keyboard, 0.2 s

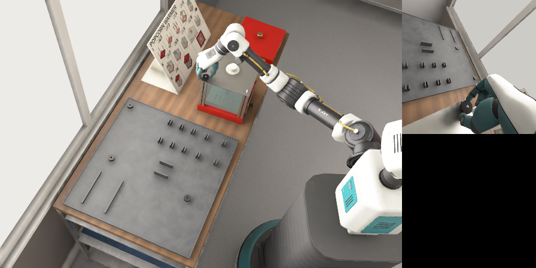R 126 1348 1085, -1 100 0, -94 -1 -35, 15, tips 16 26 124, 15 68 125, 6 43 74, -10 40 66, -21 39 59. Base. Camera 1583, 7 86 51, 100 -8 0

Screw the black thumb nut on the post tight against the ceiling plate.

> x2 thumb 0 -2 0 index 0 -5 0
